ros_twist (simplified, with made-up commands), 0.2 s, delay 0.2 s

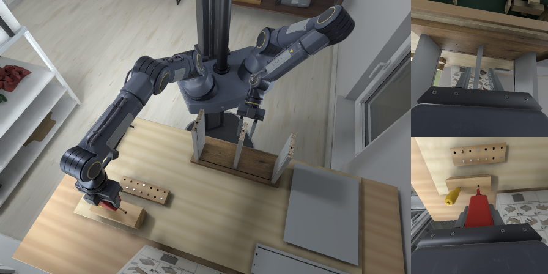R 515 -610 251, 9 -8 -99, 61 79 -1, 42. L 386 -70 125, 62 -50 -61, 60 80 -5, 40. Base. Camera 817 -393 988, -48 17 -86, 35 94 -2

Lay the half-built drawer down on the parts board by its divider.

right_twist: {linear: {x: 0.000, y: 0.000, z: 0.000}, angular: {x: 0.00, y: 0.00, z: 0.00}}
right_gripper: {position: 0.032}
left_twist: {linear: {x: 0.020, y: -0.016, z: -0.021}, angular: {x: 0.01, y: -0.01, z: -0.02}}
left_gripper: {position: 0.040}
cmd_vel: {linear: {x: 0.000, y: 0.000}, angular: {z: 0.00}}
